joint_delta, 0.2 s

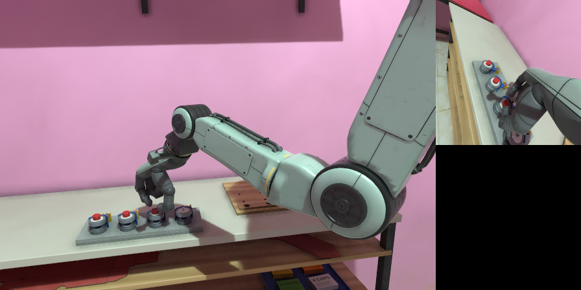R joints 50 13 95 2 -70 -3, 484 -435 59, 2 -2 -100, 68 -73 2, 14, tips 22 33 129, 23 80 131, 8 53 89, -13 49 79. Torso joints 646. Base. Camera 385 254 378, -9 -97 -23, -99 10 -4

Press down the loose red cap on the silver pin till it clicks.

R500497491499513499501t500500500m500500500r500500500 B500500500
